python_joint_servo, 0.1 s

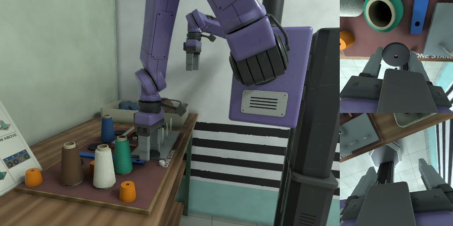R joints 150 64 59 127 -17 -118 97, 356 -230 316, 0 0 -100, 0 -100 0, 94. L joints 155 15 5 140 -40 -25 50, 335 237 82, 0 0 -100, 2 -100 0, 58. Torso joints 736. Base. Camera 62 762 341, 37 -90 -23, -92 -38 3
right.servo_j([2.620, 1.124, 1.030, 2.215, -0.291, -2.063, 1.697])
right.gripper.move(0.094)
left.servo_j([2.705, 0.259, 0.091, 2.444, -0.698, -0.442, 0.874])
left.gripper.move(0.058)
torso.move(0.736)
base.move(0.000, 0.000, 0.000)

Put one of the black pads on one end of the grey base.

left.servo_j([2.739, 0.243, 0.300, 2.390, -0.549, -0.613, 0.948])
left.gripper.move(0.051)
